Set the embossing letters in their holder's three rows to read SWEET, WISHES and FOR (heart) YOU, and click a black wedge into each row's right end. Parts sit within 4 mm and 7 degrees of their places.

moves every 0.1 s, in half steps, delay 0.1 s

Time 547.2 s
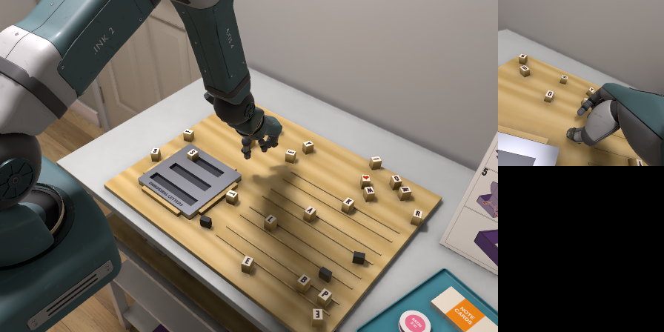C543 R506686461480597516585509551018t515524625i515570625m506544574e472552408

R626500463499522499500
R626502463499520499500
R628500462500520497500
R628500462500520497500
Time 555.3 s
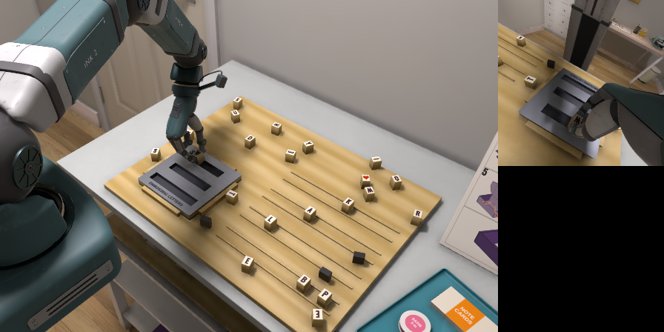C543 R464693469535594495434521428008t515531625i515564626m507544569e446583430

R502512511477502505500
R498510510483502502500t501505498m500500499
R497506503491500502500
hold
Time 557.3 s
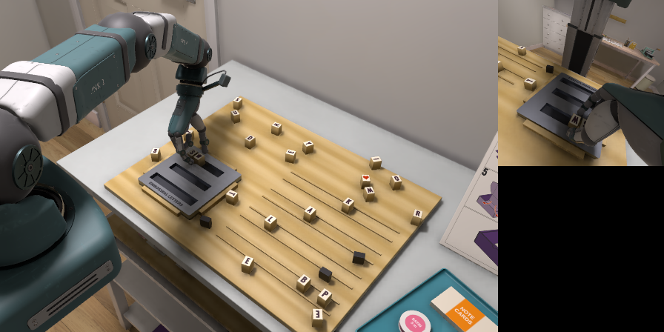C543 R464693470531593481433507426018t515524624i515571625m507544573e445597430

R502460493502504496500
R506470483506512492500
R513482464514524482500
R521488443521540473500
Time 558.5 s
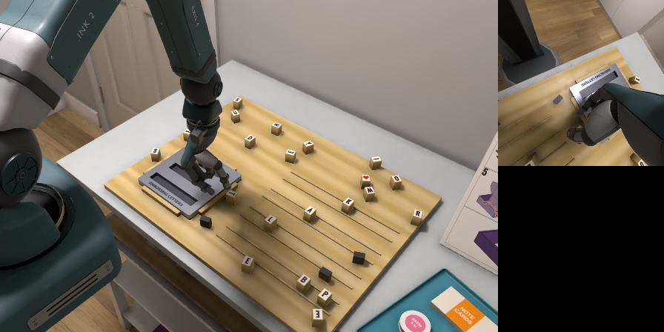C543 R480686429552580469433560544018t515524624i515570625m507544574e460544411

R533500421536580483500
R533500421537580485500
R535500419539580486500
R536500421540580488500
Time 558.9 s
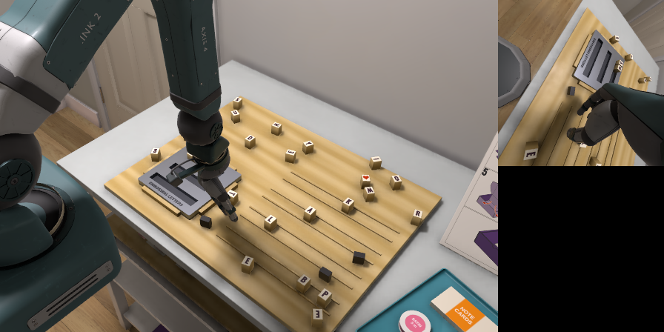C543 R486687412540584464481546587018t515524624i515570625m507544574e469540401

R536500421542580489500
R535502422539574489500
R527508437532558490500
R520512457523538493500
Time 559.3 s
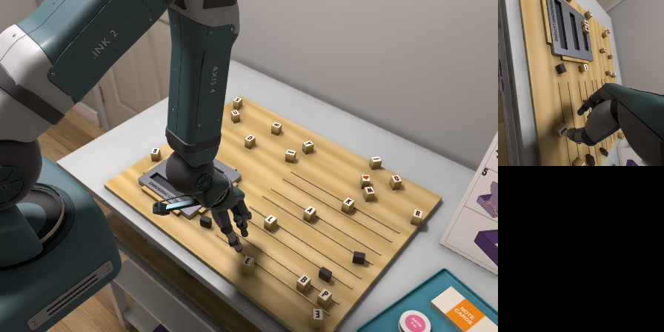C543 R492687397528592471532519593018t515524624i515570625m507544574e482545393

R512514478512520495500
R506514492
R503516497
R501516499
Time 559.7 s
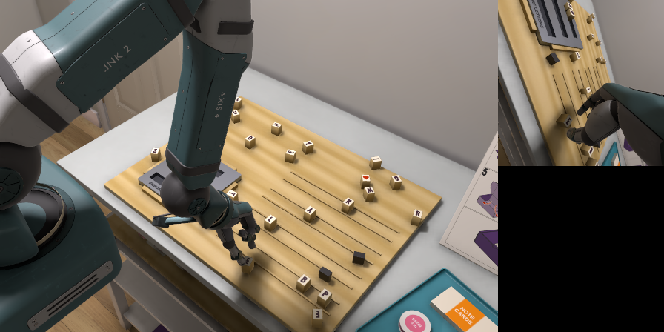C543 R493691394527592473541514590018t515524624i515570625m507544574e486550392

hold
R500502500
hold
hold
hold
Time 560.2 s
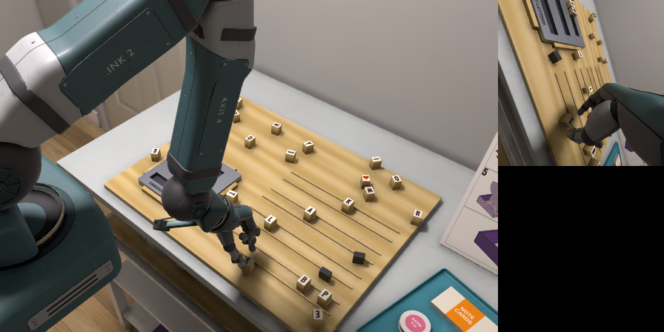C543 R493692394527592473541514590018t515524624i515570625m507544574e487552392

R500506500
R500514500501502501500
R500520500
R500522500
R500516500
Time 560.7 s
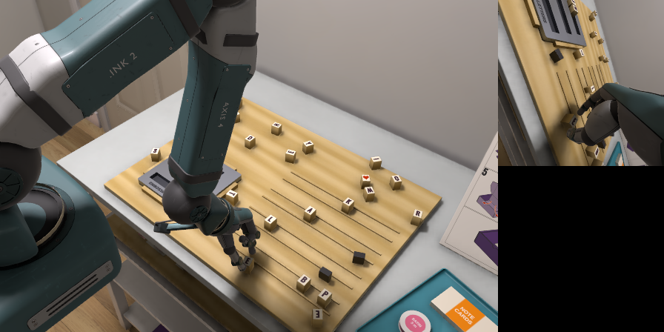C543 R493695394527593473542514590018t515524624i515570625m507544574e488556393

R499510499
R500506500
hold
hold
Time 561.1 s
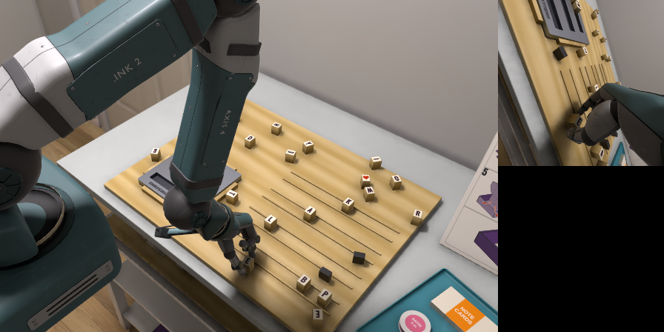C543 R493697394527593473542514590018t515524624i515570625m507544574e489558394

hold
Rt500505500i500495500
hold
Rt500505500i500495500
Rt500505500i500495500
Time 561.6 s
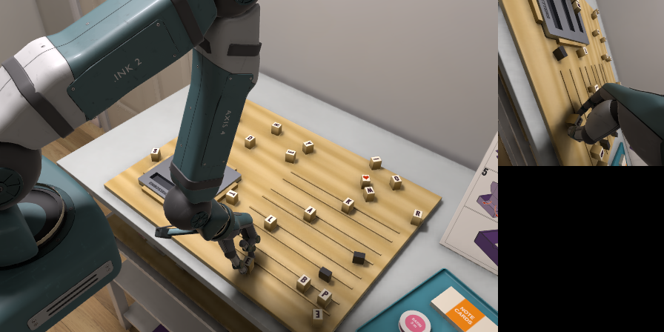C543 R493697394527593473542514590012t515528624i516566625m507544574e489558394

Rt500504500i500495500
Rt500500499i500499500
Rt500503499i500496499m500500499
Rm500500497
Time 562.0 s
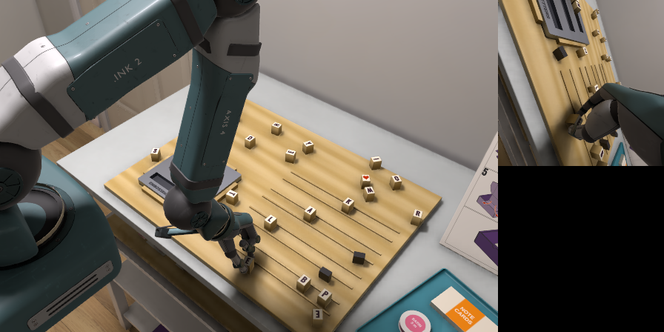C543 R493697394527593473542514590010t515529624i515564626m507544574e489558394

R500492500t500505499i500495499
R500476500m500500497
R499460501m500500497
R498448504
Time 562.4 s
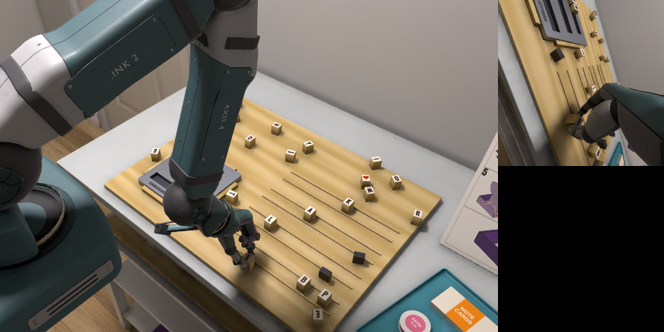C543 R493692394527593474542514590009t515530624i515563626m507544570e487552392

R497450514501500504500
R493464525503500506500
R485480549507502510500
R477490581509504516500
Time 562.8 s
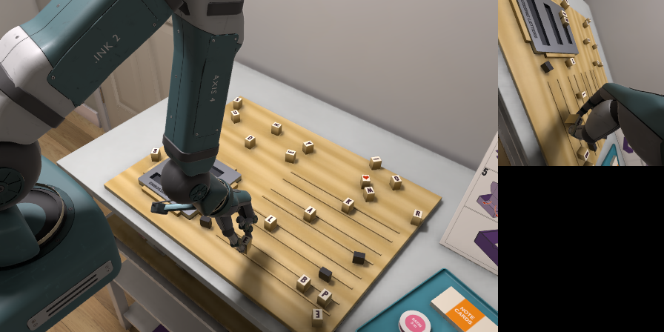C543 R491684400522594476542513590009t515530624i515563626m507544569e480542393

R470494606510506520500
R466496620510510523500
R465496622509512524500
R463496623509516524500
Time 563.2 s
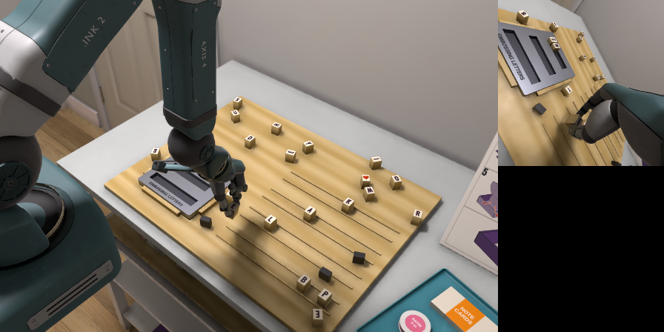C543 R484684424505598481545514588009t515530624i515563626m507544569e468540402

R462496624506518524500
R461498623505520523500
R462498619503520521500
R464500614503522521500
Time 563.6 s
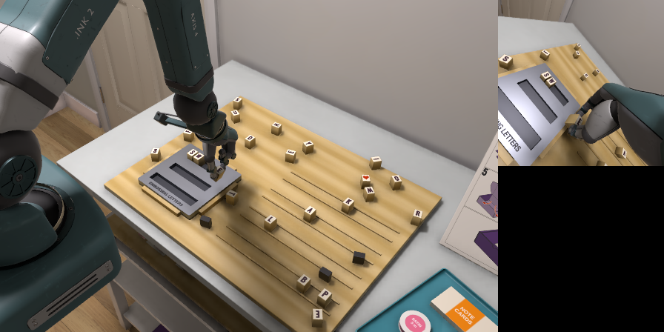C543 R476683450485598485554520581009t515530624i515563626m507544569e459542410

R472506591502518517500
R482514554501512510500
R490522525
R497526508
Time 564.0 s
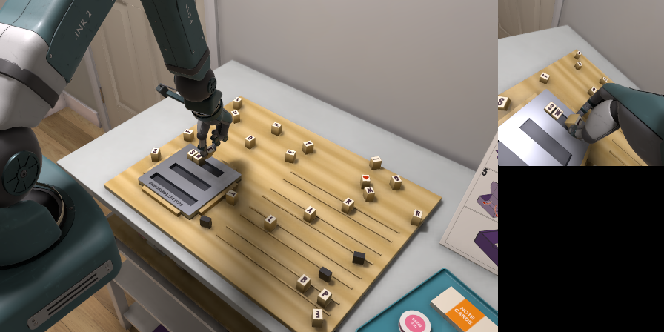C543 R472686464476596487560525576009t515530624i515563626m507544569e456547415

R499526501
R499524499
R500516500
R500506500
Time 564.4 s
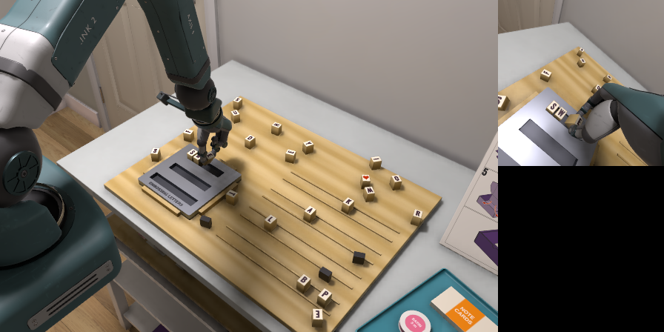C543 R471691464476596488560525576009t515530624i515563626m507544569e456552417

hold
hold
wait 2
R496502501504502499500
R494504503507504499500
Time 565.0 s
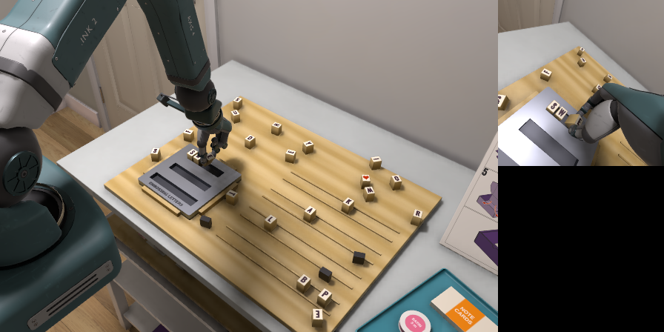C543 R471691464476596488560524576009t515530624i515563626m507544569e456552417

R496508504
R500512506503502500500
R499512501512502495500
R495510494522500491500
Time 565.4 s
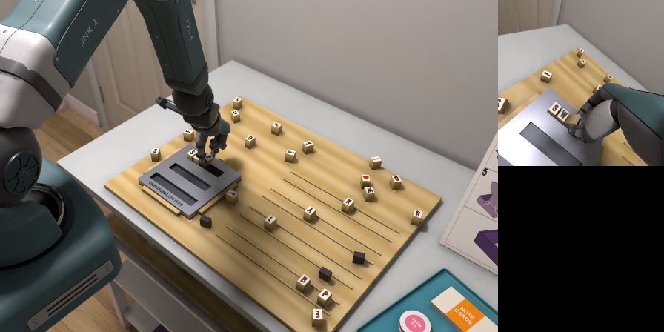C543 R471693466476597493562520576009t515530624i515563626m507544569e456554418

R492510494520500492500
R493510498514500495500
R493506501509500498500
R493502504
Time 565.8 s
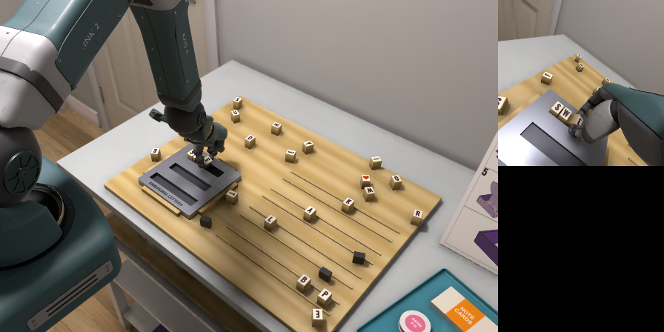C543 R469695465481598506563507578009t515530624i515563626m507544569e456556420

R494500505
R494500505
R494502505501500501500
R494504505
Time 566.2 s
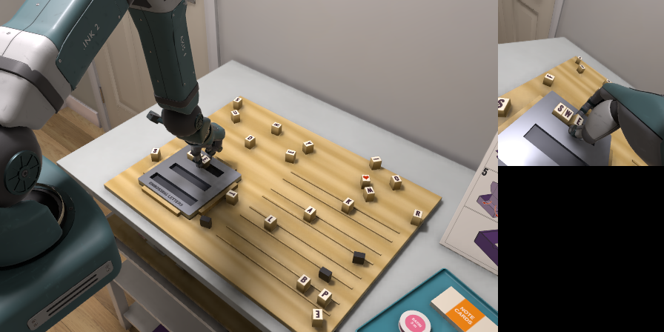C543 R468695466481598507562507578009t515530624i515563626m507544569e455557420

hold
hold
R499500501
hold
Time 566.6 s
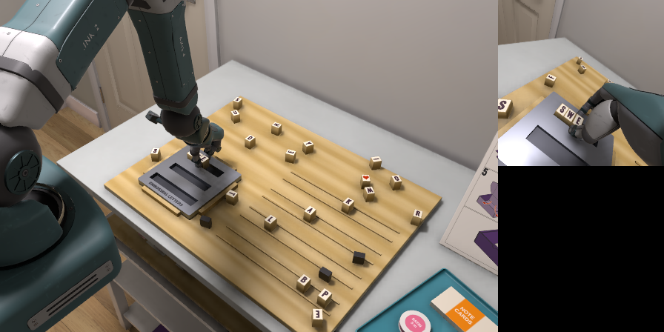C543 R468696467481598507563507578009t515530624i515563626m507544569e455557421

Rt500503500i500497499
Rt500501500i500499500
Rt500499500i500501500
Rt500497500i500503500
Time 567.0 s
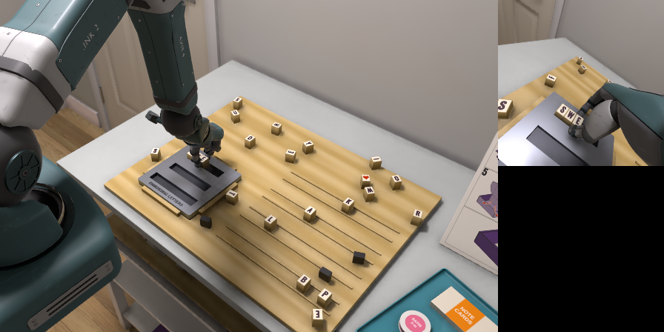C543 R468696467481598507562507578010t515529625i515564626m507544569e455557421

Rt500495500i500505500
Rt500494500i500507500m500500502
Rt501497500i500505500m500499503
Ri500504500m500499504
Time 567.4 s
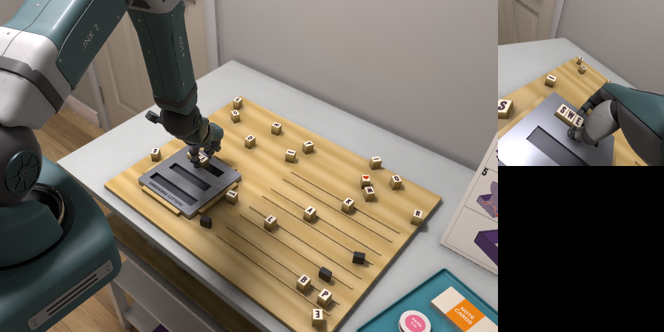C543 R467696467481598507562507578017t514524625i515569626m507544570e455557421

hold
Rm499500502
R500498500m499501502
R500480500
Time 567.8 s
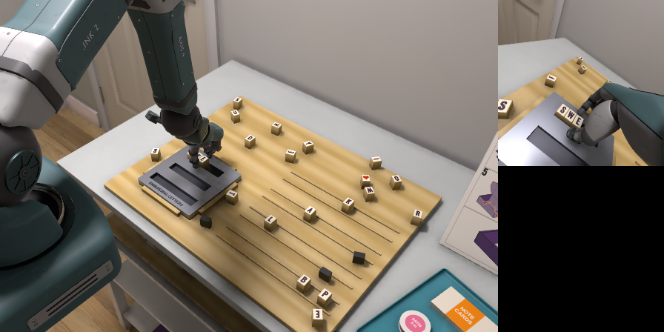C543 R467696467481598507562507578019t515524625i515571626m506543573e455557421

R500462500i500499500
R506458500
R513466502496498498500
R531476504493496495500
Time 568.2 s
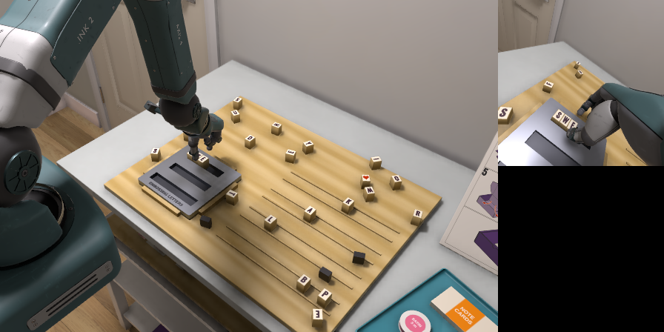C543 R469688467481598506562507578019t515524625i515571626m506544574e454550417

R551486508490494492500
R582494512485488489500
R608500518478484488500
R621502520478480488500
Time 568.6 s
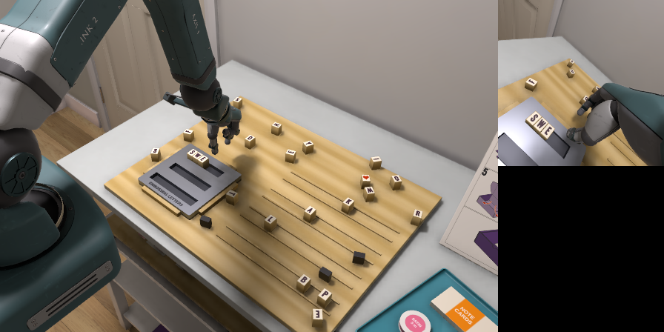C543 R485686469488599494556512582019t515524625i515570626m506544574e461551415

R625502518478478488500
R625502515476476489500
R620504515479476492500
R589508511485482495500
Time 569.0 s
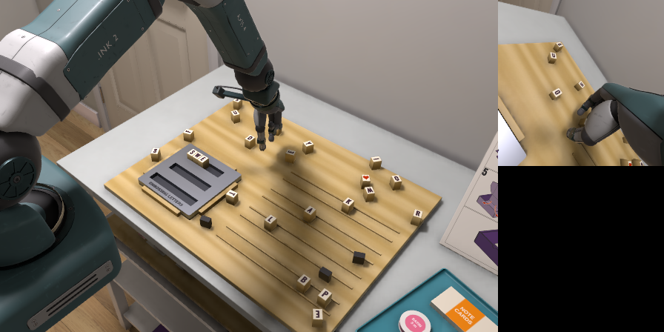C543 R512687473498597476542523588019t515524625i515570626m506544574e471561413

R555512507492488497500
R525514501497494497500
R508514500
R503514500
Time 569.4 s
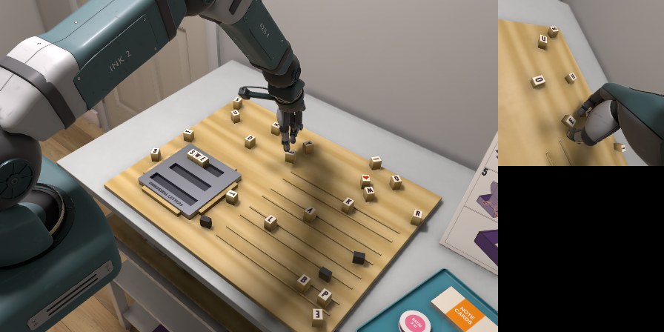C543 R519690474501596472538526589019t515524625i515570626m506544574e474567413

R500516500
hold
hold
R500500500
